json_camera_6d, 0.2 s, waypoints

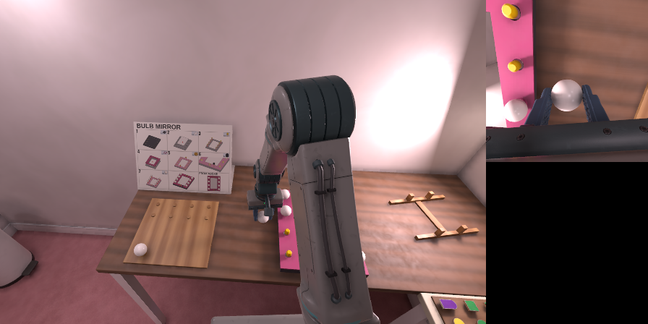R 70 191 805, 0 74 67, -99 7 -8, 41. Base. Camera 781, 0 -75 -67
{"arm": {"position": [0.070, 0.191, 0.805], "rotation": [0.105, 0.665, -0.739, -0.995, 0.066, -0.081], "gripper": 0.041}, "base": [0.000, 0.000, 0.000]}

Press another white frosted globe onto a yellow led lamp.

{"arm": {"position": [0.120, 0.190, 0.791], "rotation": [0.103, 0.662, -0.743, -0.995, 0.073, -0.073], "gripper": 0.031}, "base": [0.000, 0.000, 0.000]}
